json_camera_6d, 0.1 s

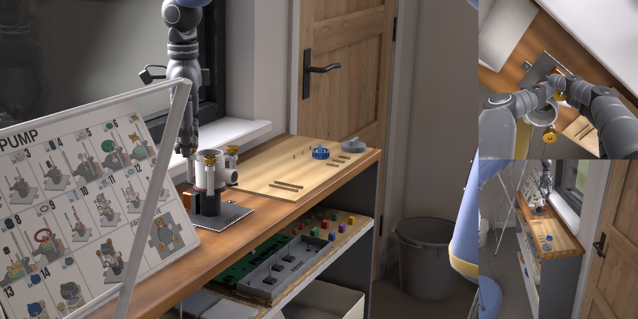R -107 -29 1426, 0 95 32, -8 -32 94, 1, tips 0 -15 175, 15 -5 172, -15 22 178. Camera 1427, 0 -95 -32
{"arm": {"position": [-0.107, -0.029, 1.426], "rotation": [-0.997, 0.029, -0.072, -0.077, -0.319, 0.945], "gripper": 0.001, "thumb": [0.000, -0.015, 0.175], "index": [0.015, -0.005, 0.172], "middle": [-0.015, 0.022, 0.178]}}

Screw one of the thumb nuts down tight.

{"arm": {"position": [-0.107, -0.031, 1.428], "rotation": [-0.990, -0.039, 0.135, 0.140, -0.315, 0.939], "gripper": 0.000, "thumb": [0.000, 0.012, 0.161], "index": [0.015, -0.012, 0.167], "middle": [-0.015, -0.006, 0.166]}}
